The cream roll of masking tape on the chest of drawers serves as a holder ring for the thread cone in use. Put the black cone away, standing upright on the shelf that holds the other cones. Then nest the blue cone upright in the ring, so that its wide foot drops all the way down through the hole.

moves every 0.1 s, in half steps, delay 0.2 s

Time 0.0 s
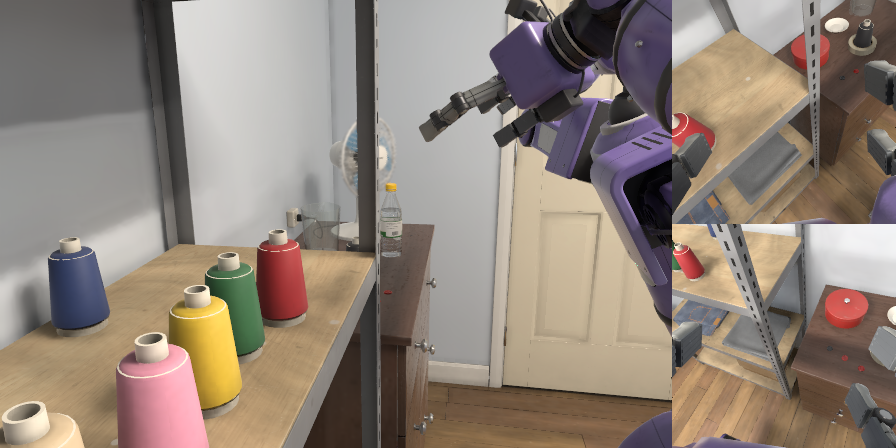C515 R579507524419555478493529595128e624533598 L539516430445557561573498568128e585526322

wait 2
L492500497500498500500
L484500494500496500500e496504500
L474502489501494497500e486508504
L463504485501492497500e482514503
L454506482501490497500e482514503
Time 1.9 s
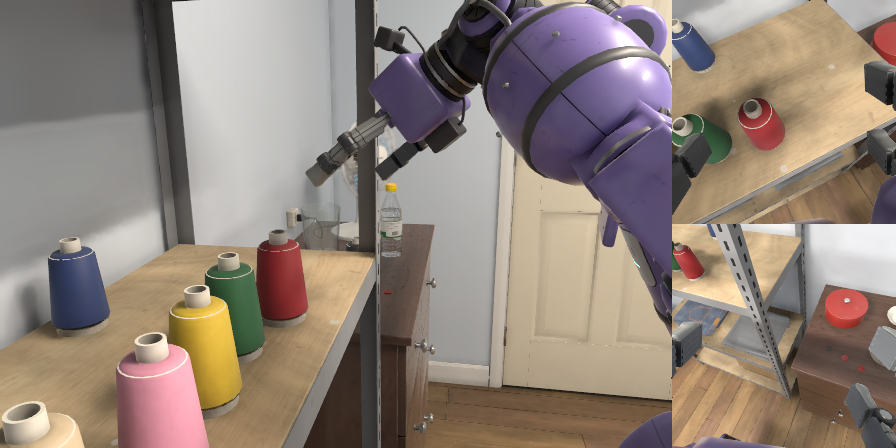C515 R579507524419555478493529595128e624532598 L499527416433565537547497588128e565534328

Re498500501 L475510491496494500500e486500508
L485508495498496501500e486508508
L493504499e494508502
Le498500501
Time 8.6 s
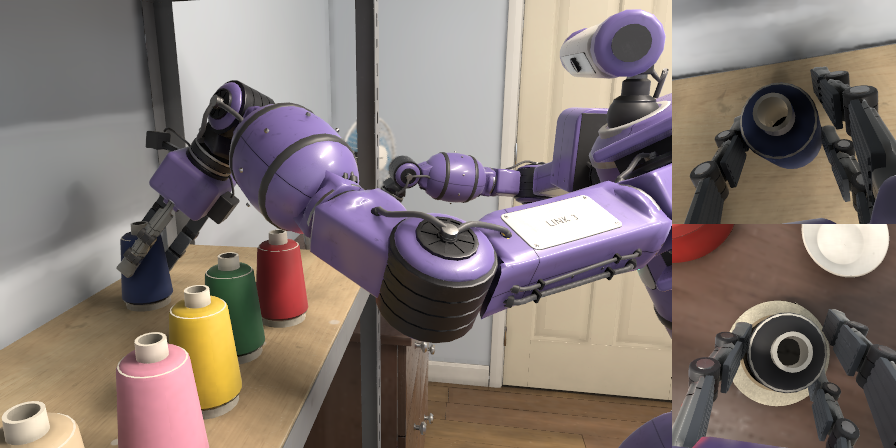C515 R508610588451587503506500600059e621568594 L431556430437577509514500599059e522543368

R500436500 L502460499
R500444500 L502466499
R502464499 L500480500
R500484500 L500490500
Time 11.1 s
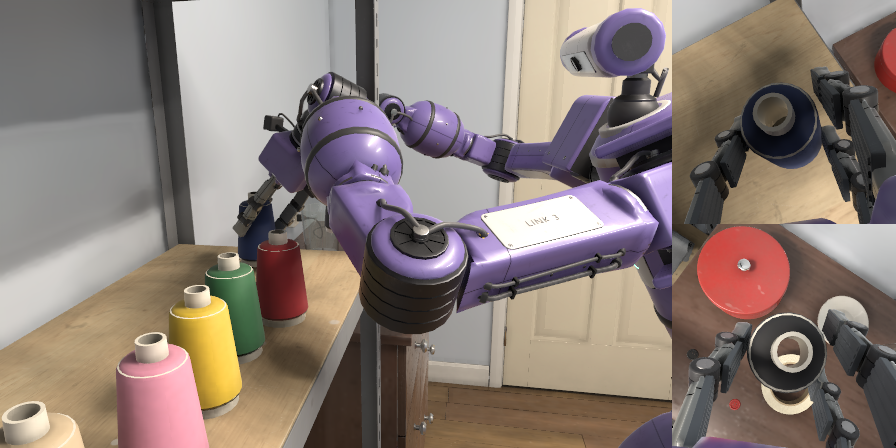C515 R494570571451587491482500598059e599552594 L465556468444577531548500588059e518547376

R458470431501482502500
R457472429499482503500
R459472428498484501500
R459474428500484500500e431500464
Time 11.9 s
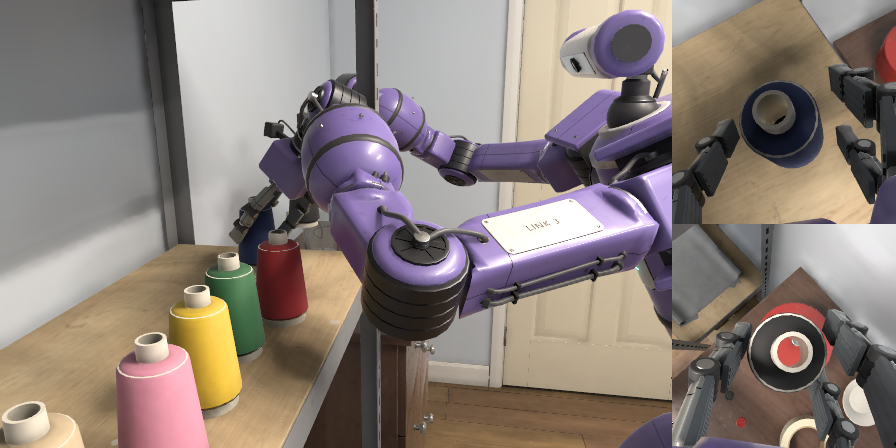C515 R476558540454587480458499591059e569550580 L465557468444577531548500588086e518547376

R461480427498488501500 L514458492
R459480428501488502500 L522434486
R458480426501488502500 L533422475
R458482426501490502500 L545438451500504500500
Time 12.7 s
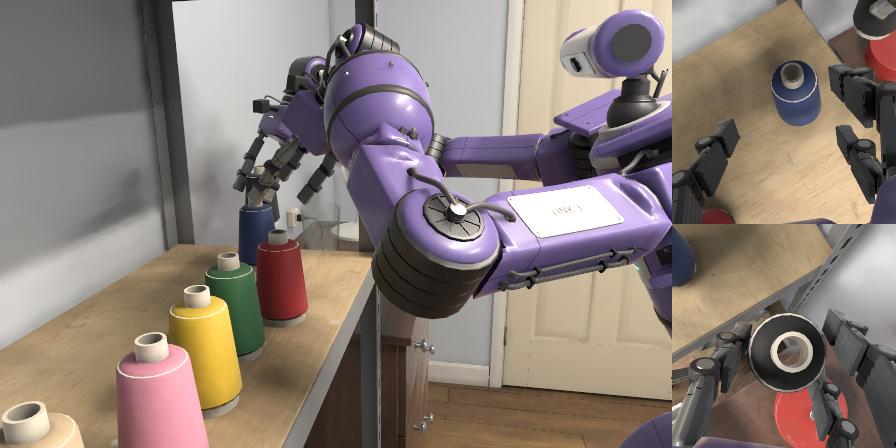C515 R458550508460587471442500581059e546543558 L479538454443576533551500586086e524537364

R455490430501490502500e460480430 L579468445499488498500
R453494429501490502500 L571472453499486498500e534460462
R455498430499488503500 L557476461500488500500e540450462
R459508439499486503500 L539484473499492498500e531460470
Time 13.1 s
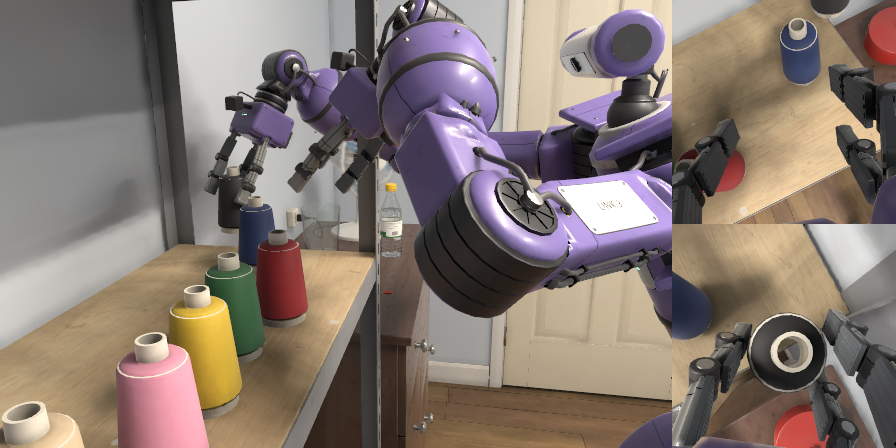C515 R448548493462587468435499576059e537538542 L496531442441575529545501589086e533530353

R467518453501488502500 L524492486499496498500e519476488
R481532475500492500500 L511498495e508490494
R493540494 L502500499
R499532503
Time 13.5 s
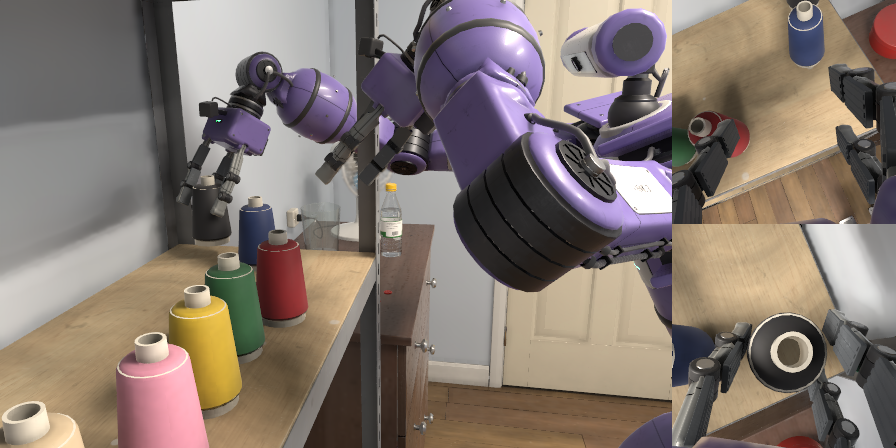C515 R441552482465587465429499570059e533535531 L502528438440575527541501591086e538524348

R501520502
hold
hold
hold
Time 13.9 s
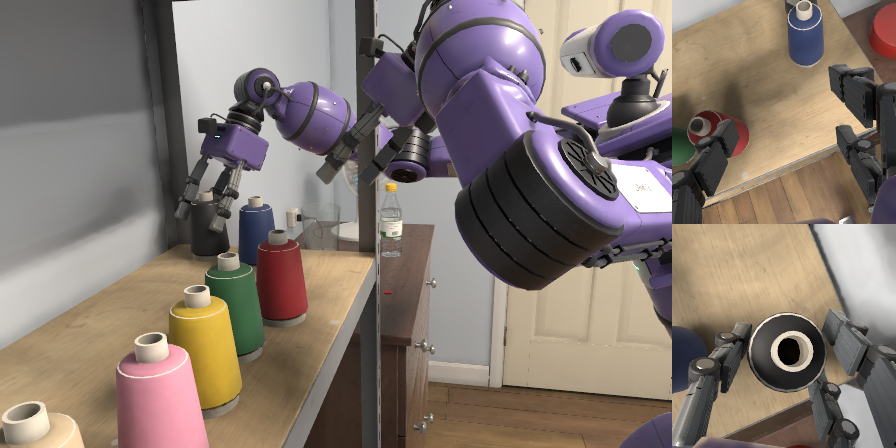C515 R441557482464587465428499570059e534539533 L502528438440575527541501591086e538524348

hold
R500504500500500500519
hold
hold
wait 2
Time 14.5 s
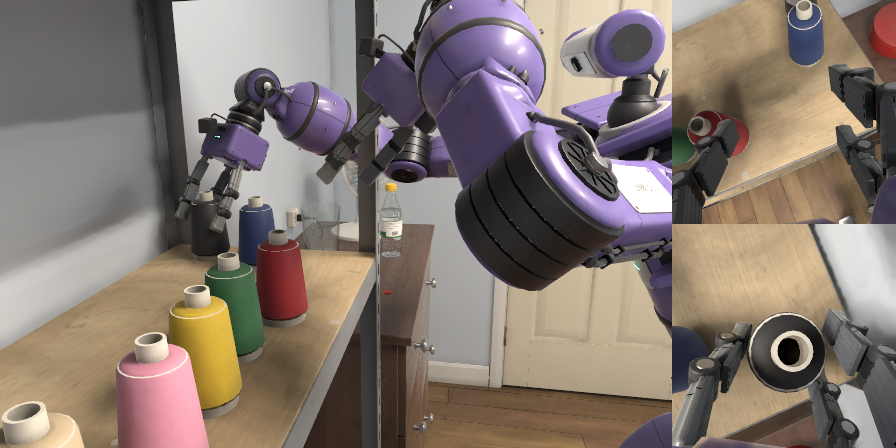C515 R441557482464586465428499570059e534539533 L502528438440575527541501591086e538524348

hold
hold
hold
R502490504500500500508
R505472507
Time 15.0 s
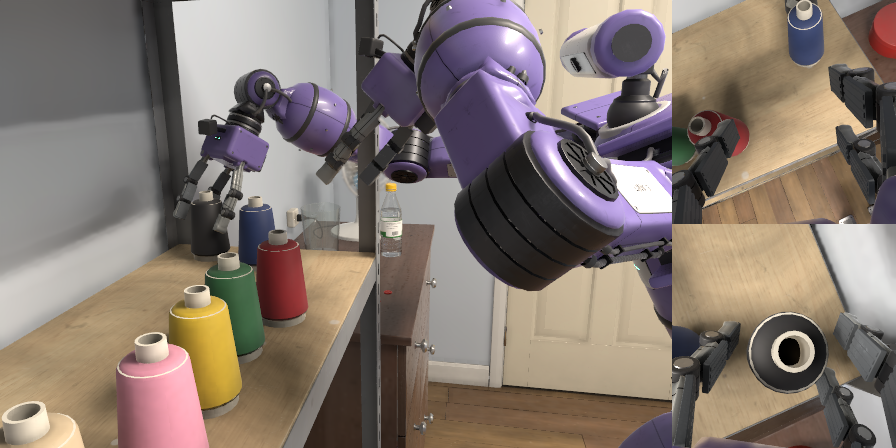C515 R441557482465587465428499570078e534539533 L502528438440575527541501591086e538524348

R510448509
R514426514
R525420518500494500500
R540428518498484501500
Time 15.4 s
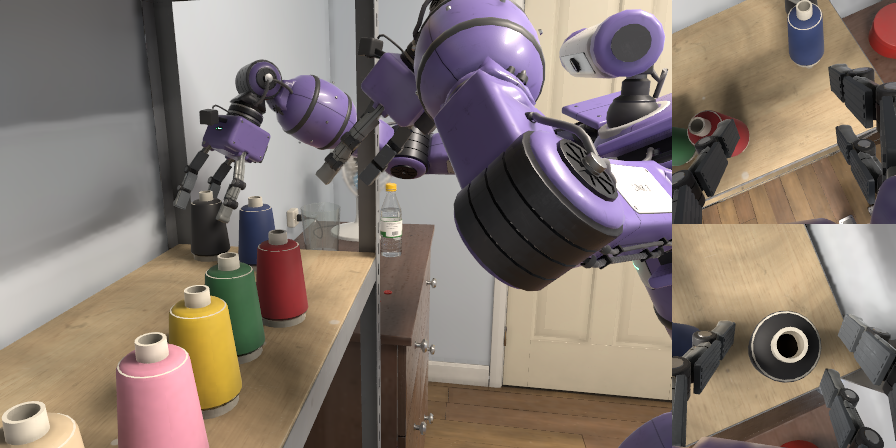C515 R442549484465587465428499570086e534533534 L502528438440575527541501591086e538524348

R556452514496478502500
R570478512493474503500
R573492493493476503500e516540543
R566492461494482502500 L500500500500498500500
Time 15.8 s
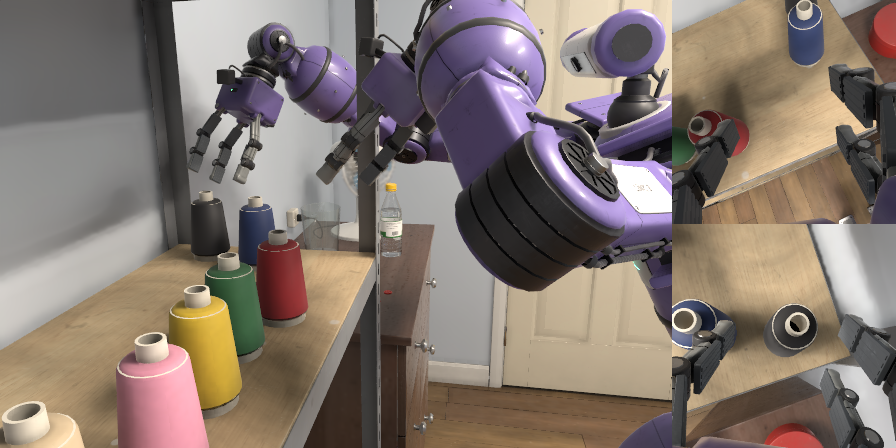C515 R452536487468585459421499561086e537532542 L502528438440575527541501591086e538524348

R554494438494486502500
R540502440496490500500
R526512459
R512514478497498499500
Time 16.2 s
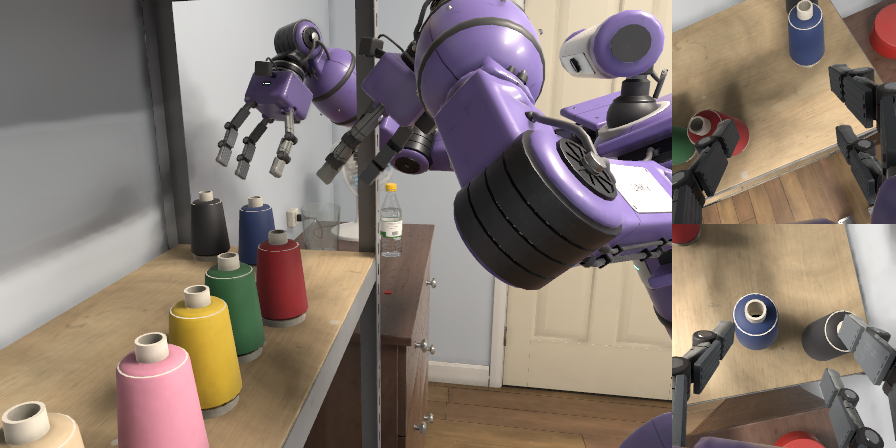C515 R465534479471582452414499550086e538538544 L502528438440575526540500591086e538524349

R504512490
R500506496498498501500
R499502498
hold
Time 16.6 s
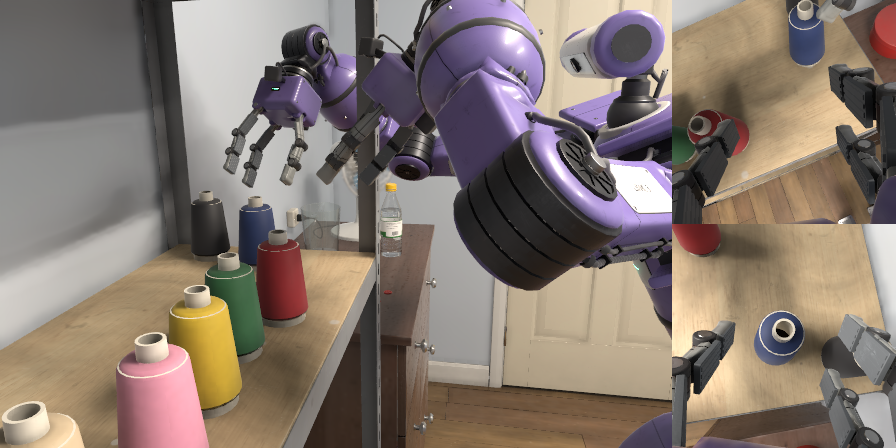C515 R468537474472582450413500549086e538540544 L502528438440575526540501591086e538524349

hold
R495520493503500497500
R490544487507502495500
R488562481508502494500
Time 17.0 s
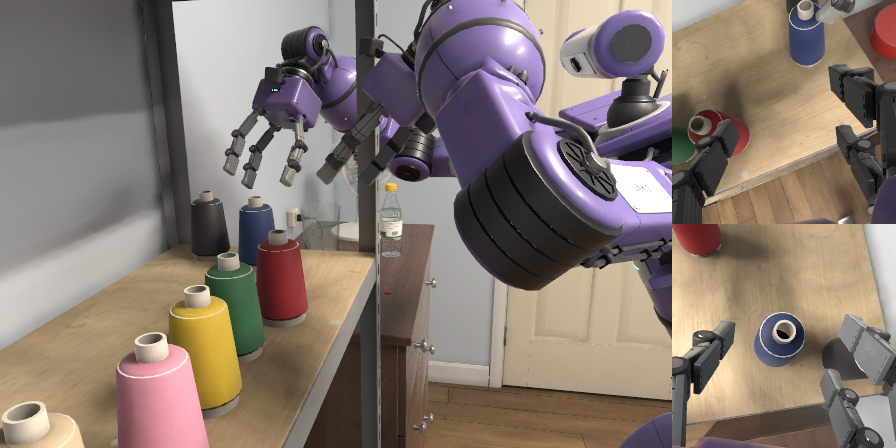C515 R468538474472582450413500549086e537540543 L502528438440575526540501591086e538524349

R488568481508502494500
R489562485507500497500
R494548490506500498500
R497532493
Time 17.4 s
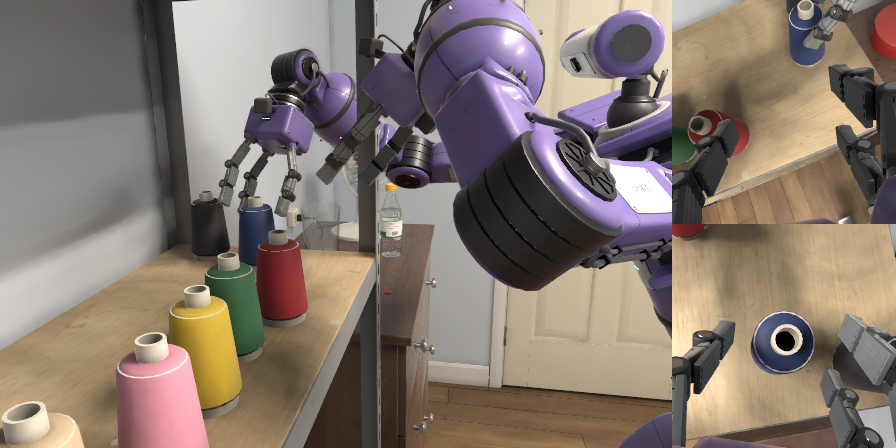C515 R465552470475586456413501550086e537545540 L502528438440575526540501591086e538524349

R498520494502500499500
R499508498
hold
R501500502500502500460
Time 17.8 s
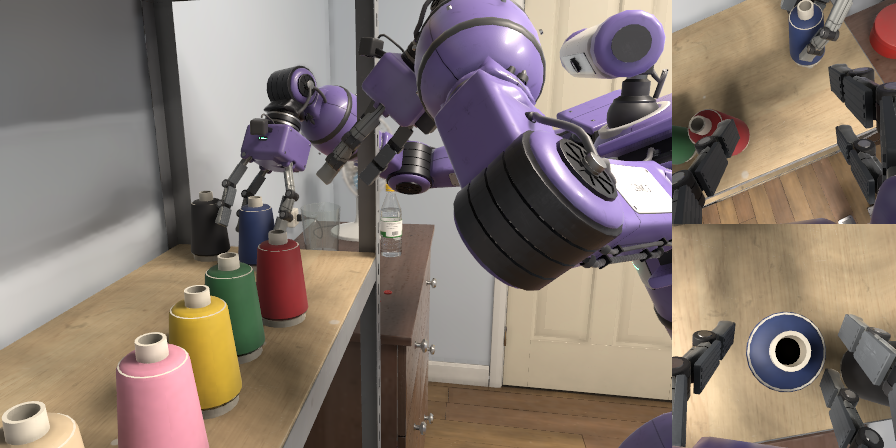C515 R464557469476587457413500550086e536547539 L502528438440575526540500591086e538524349

R500500500500502500460
R500500500500500500460
hold
R500500500500500500464
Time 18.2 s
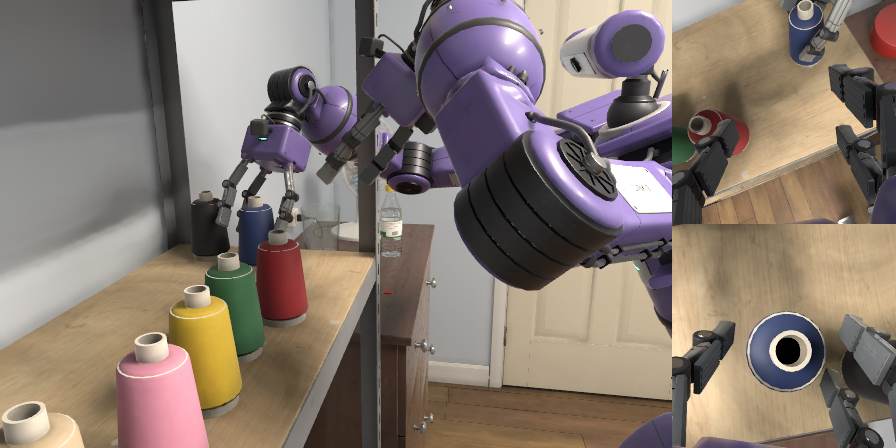C515 R464557469476587457413500550077e536547539 L502528438440575526540501591086e538524349

hold
R500498500
R500488500
R500474500
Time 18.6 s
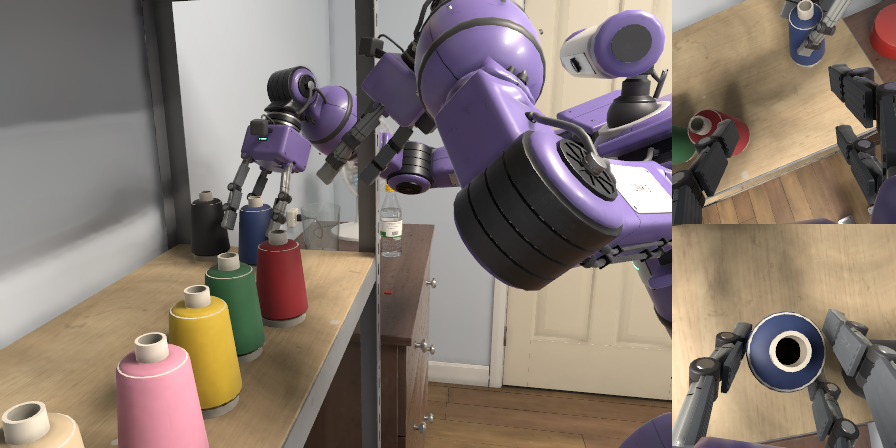C515 R464557469476587457413500550059e536547539 L502528438440575526540501591086e538524349

R500458500e495480489
R500450500
R500460500
R500474500
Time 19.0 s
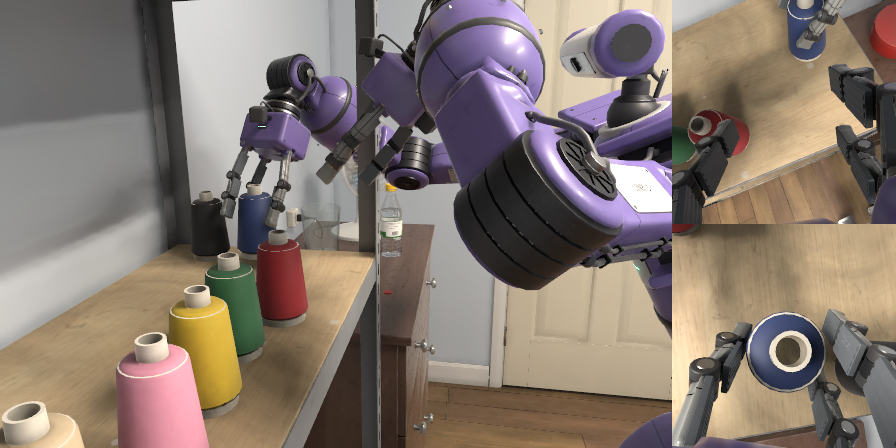C515 R464549469476587457413500550059e535542537 L502528438440575526540500591086e538524348

R500488500
hold
hold
R506496519500506500500
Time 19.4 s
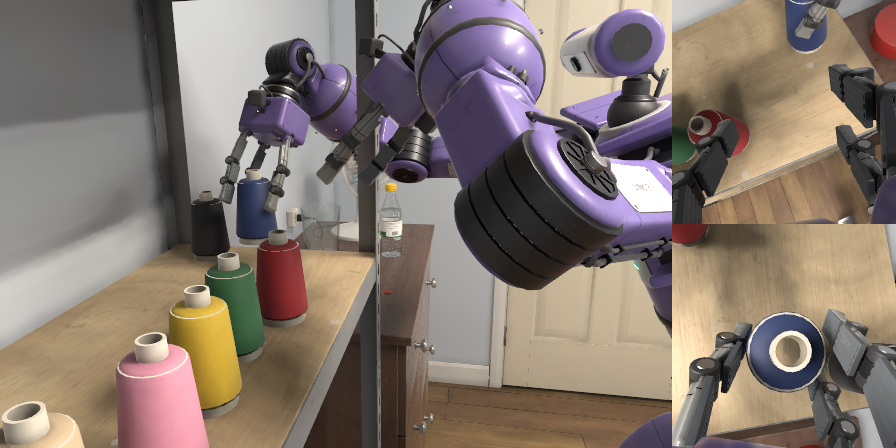C515 R464546469476587457413500550059e535540537 L502528438440575526540500591086e538524348

R514494544500512500500
R525502574500516500500
R533514595500518500500
R536522602499520498500
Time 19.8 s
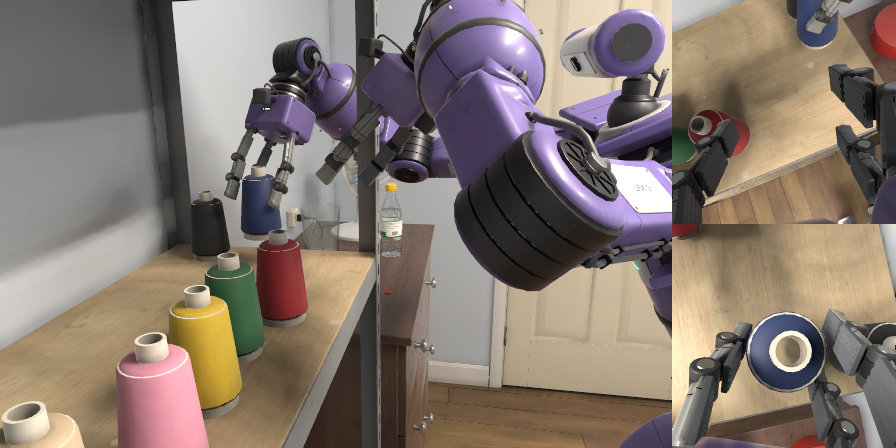C515 R467545477472587460418500557059e538541544 L502528438440575526540500591086e538524348

R536524602499520498500e551534576
R536526602501520497500e553532571
R534528603501520497500
R534528603499522498500
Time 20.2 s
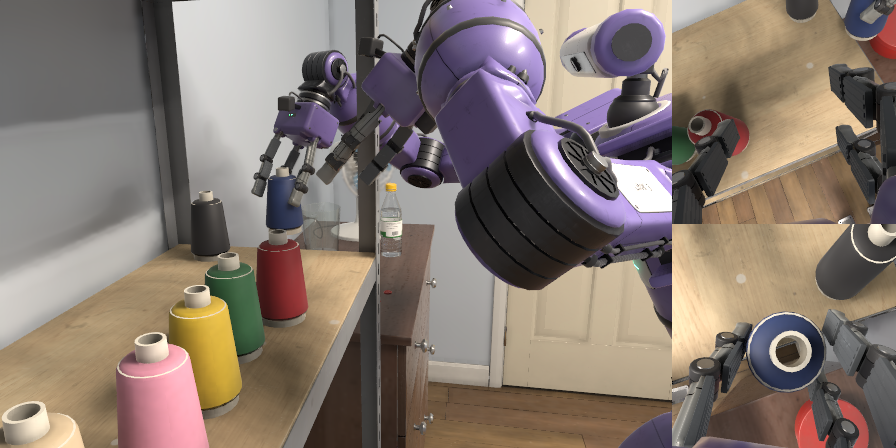C515 R475550500466587464427500569059e549549562 L502528438440575526541500591086e538524348

R535528600500522500500
R537528599502524499500
R537528599502526499500
R535528600499526498500e575516549
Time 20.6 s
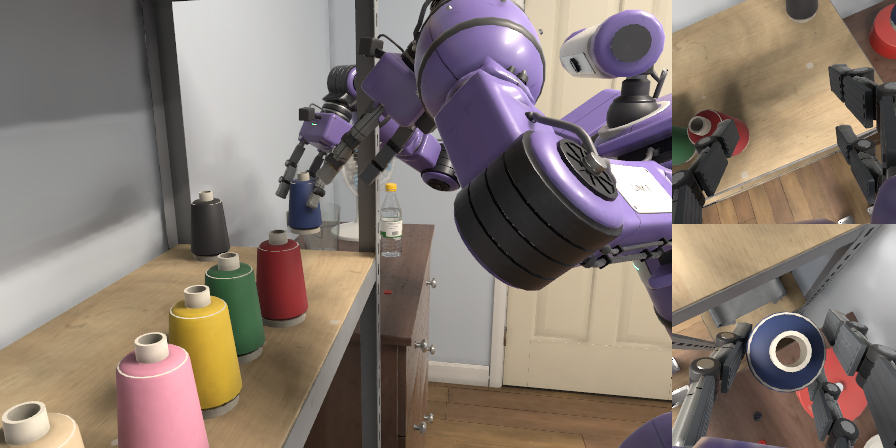C515 R483557522460587471440500580059e565553576 L502528438440575526541500591086e538524348

R535530600499526498500
R535530598502526499500
R536530598502528499500
R538530597500528500500
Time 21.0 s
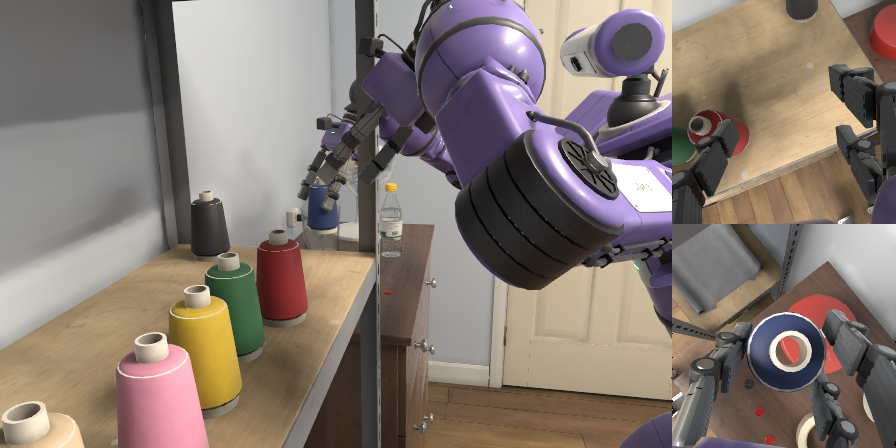C515 R491563544456587479458500591059e582555587 L502528438440575526541500591086e538524348

R536532598500528500500
R536536596501530497500e572504522
R535542594501530497500e570508516
R533552590502528499500e568510513
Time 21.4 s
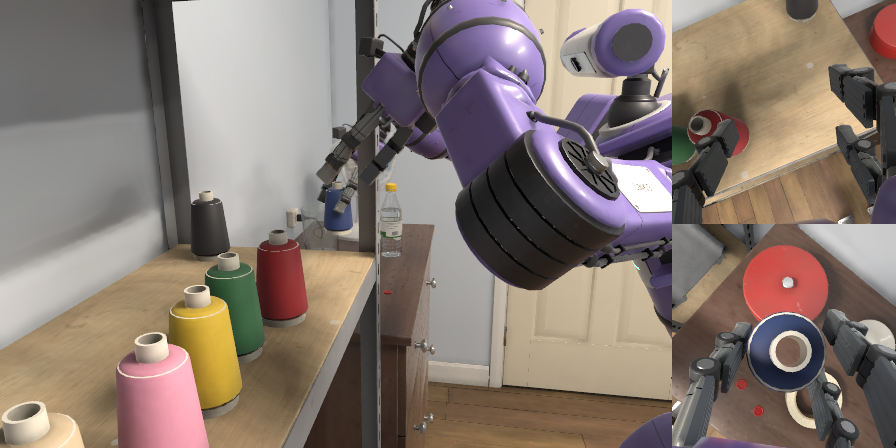C515 R499570565452587489478501598059e600556594 L502528438440575526541500591086e538524348

R533560584502528499500e567518509
R527574571500528500500e555526503
R521584556500526500500e545532499
R513580536502520499500
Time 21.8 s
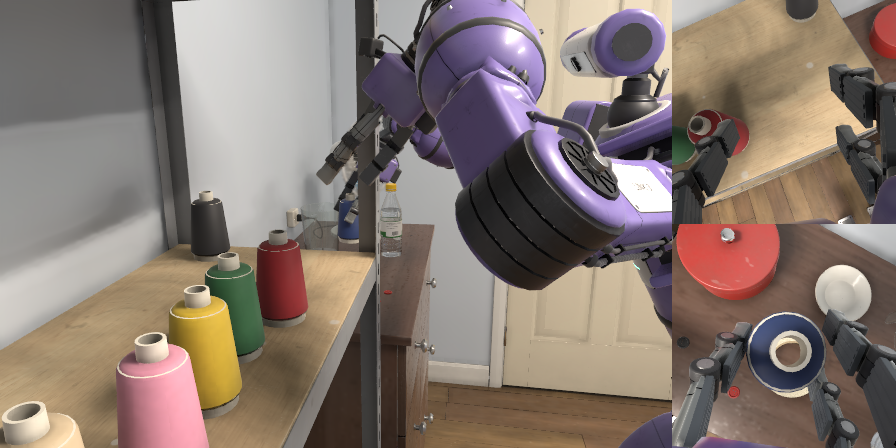C515 R506584583451587499499501600059e614560595 L502528438440575526540500591086e538524348

R507568517502512499500
R502544506500508500500
R503528501
R500512500500502500500
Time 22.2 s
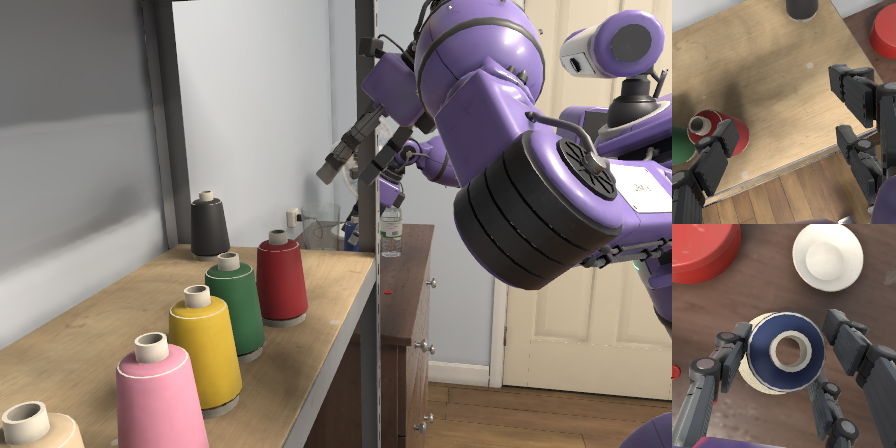C515 R508598588451587504510501599059e619566594 L502528438440575526540500591086e538524349

hold
hold
hold
R502510499
R502522499
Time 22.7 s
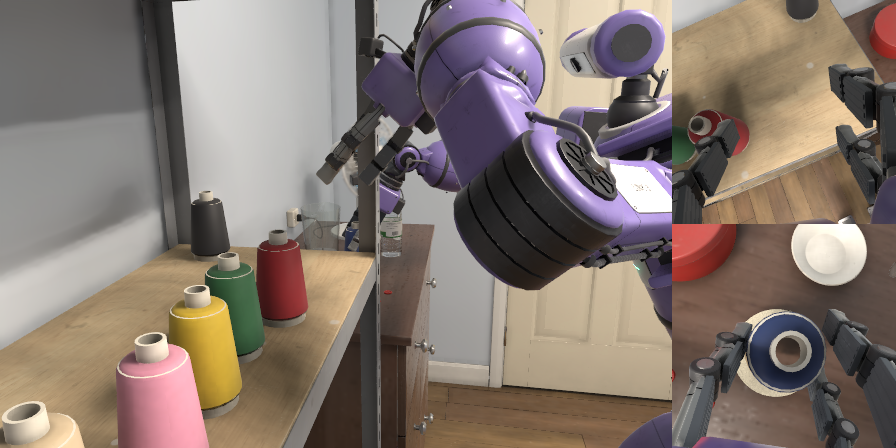C515 R508600588451587505511501599059e619566594 L502528438440575526540500591086e538524349

R502534499
R500536500
R501532502
R500524500
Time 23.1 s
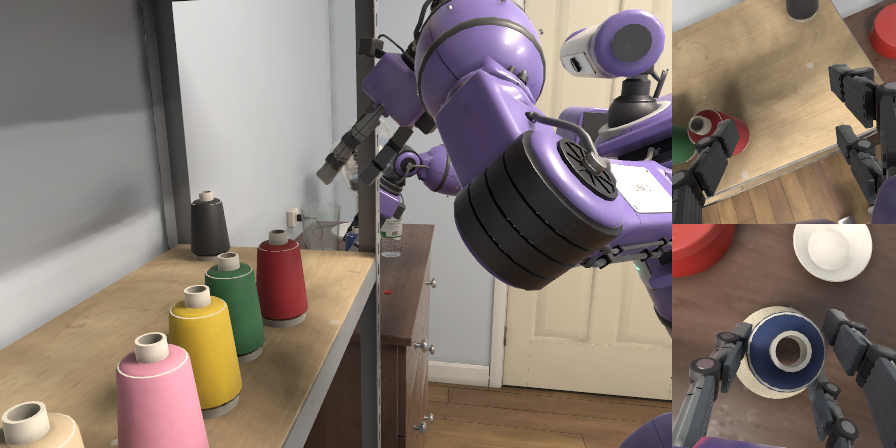C515 R508606588451587505511501599059e620569593 L502528438440575526540501591086e538524349

R502516499
R502508499
R500502500
hold
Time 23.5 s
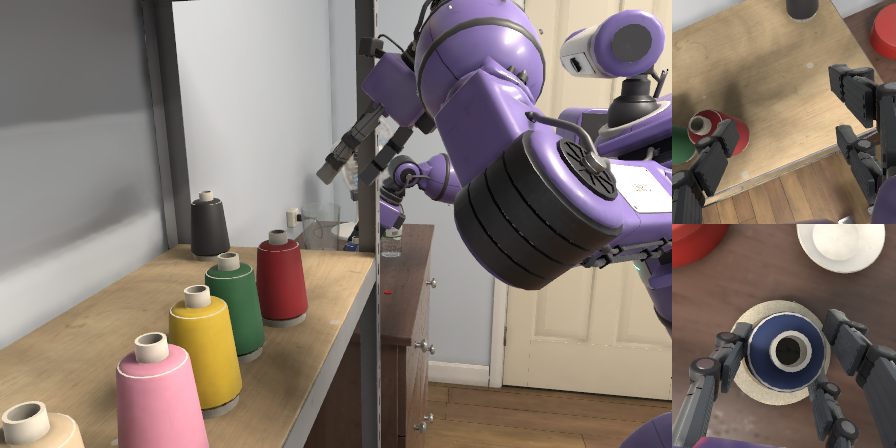C515 R508610588451587505511501599059e621571593 L502528438440575526540501591086e538524349

R500502500500500500500
hold
R500504500500500500519
hold
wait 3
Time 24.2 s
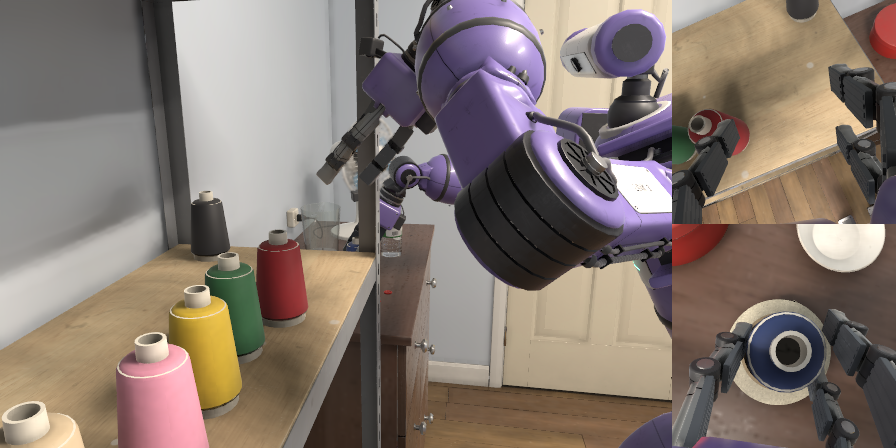C515 R508610588451587505511500599060e621571593 L502528438440575526540500591086e538524349

hold
R500494500500500500514
R504480500
R510460498
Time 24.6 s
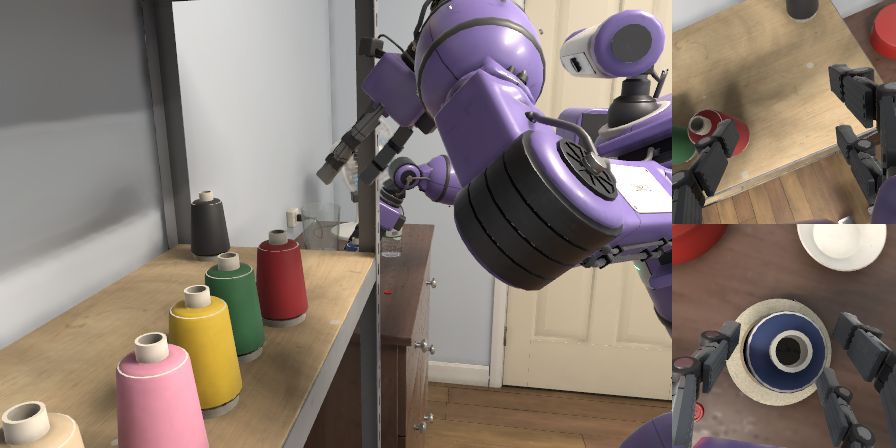C515 R508611588451587505511500599085e621571593 L502528438440575526540501591086e538524349

R516436498e508472510
R521416498e509464511
R523410499
R523412497
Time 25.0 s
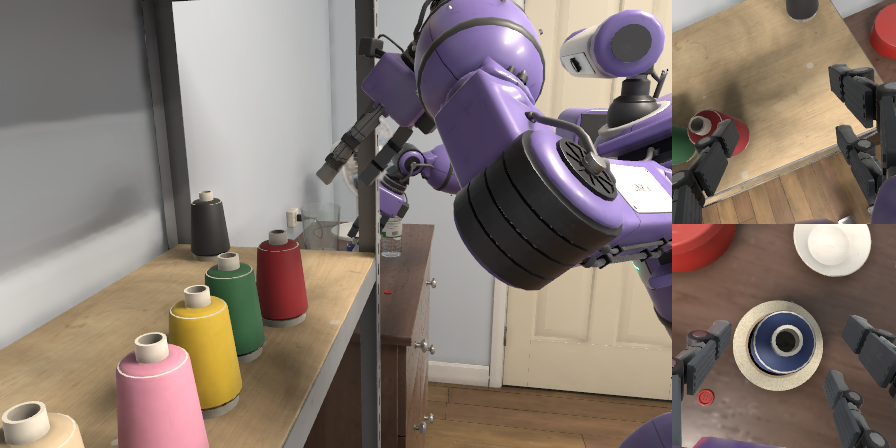C515 R511598588451587505511500599092e623565595 L502528438440575526540500591086e538524349

R521422498
R516436498
R511456500
R506474500
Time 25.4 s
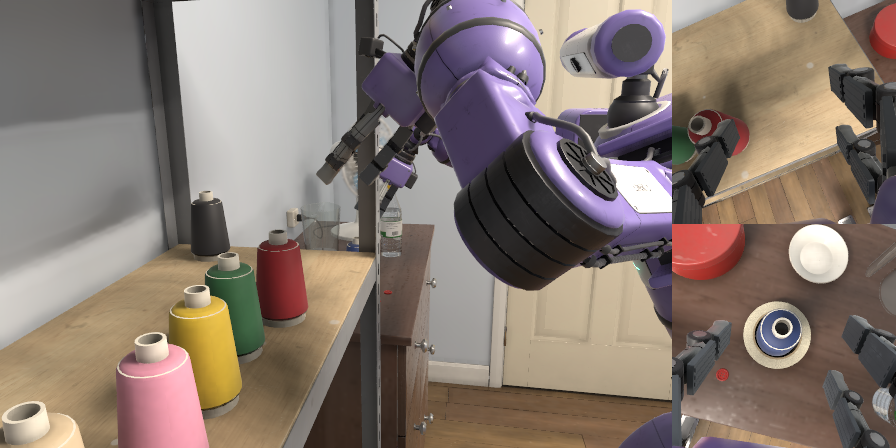C515 R516581587451587505511500599092e624557597 L502528438440575526540500591086e538524349

R504490498
hold
hold
hold
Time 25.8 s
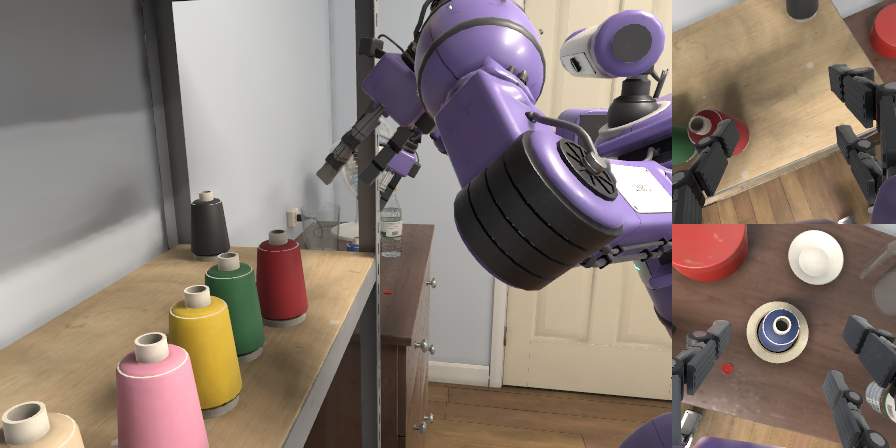C515 R517577587451587505511500599092e624555597 L502528438440575526540500591086e538524349

hold
hold
hold
hold
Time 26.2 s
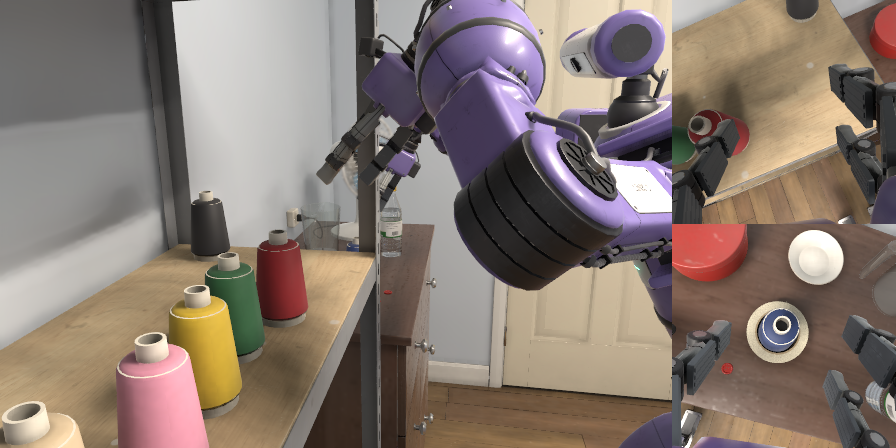C515 R517577587451587505511500599092e624555597 L502528438440575526540501591086e538524349

hold
hold
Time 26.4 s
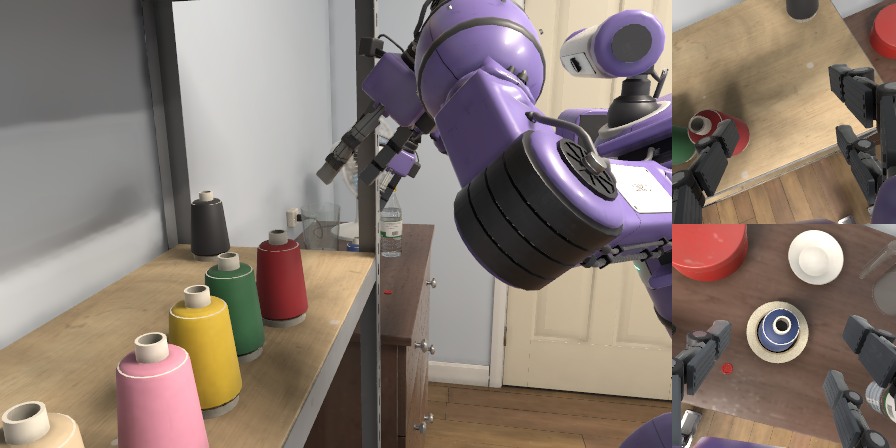C515 R517577587451587505511500599092e624555597 L502528438440575526540501591086e538524349

hold
hold
hold
hold
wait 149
done
